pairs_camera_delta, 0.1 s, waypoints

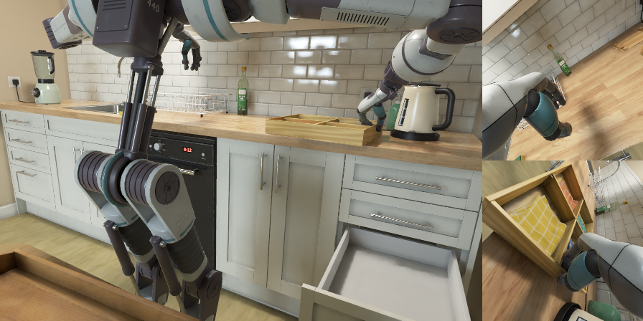R 530 -130 1234, 41 76 51, -73 -7 68, 1, tips 21 47 153, 30 67 154, 6 69 153. L -243 -456 1507, -3 97 25, -47 21 -86, 45, tips 21 -25 153, 30 -91 155, 6 -90 154. Base. Camera 1128, 3 -97 -25

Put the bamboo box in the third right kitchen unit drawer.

R: position x=-24 y=+3 z=-17 rotation rx=-0.5 ry=+4.4 rz=+1.3 grip=-1 thumb thumb_x=+3 thumb_y=+27 thumb_z=-11 index index_x=-1 index_y=-19 index_z=-9 middle middle_x=+0 middle_y=-6 middle_z=-3 | L: position x=-1 y=+0 z=+0 rotation rx=+0.8 ry=+0.1 rz=-0.5 grip=-1 thumb thumb_x=+0 thumb_y=+0 thumb_z=+0 index index_x=+0 index_y=+1 index_z=+1 middle middle_x=+0 middle_y=+0 middle_z=+0 | base forward=+0 left=+0 turn_left=-0.1
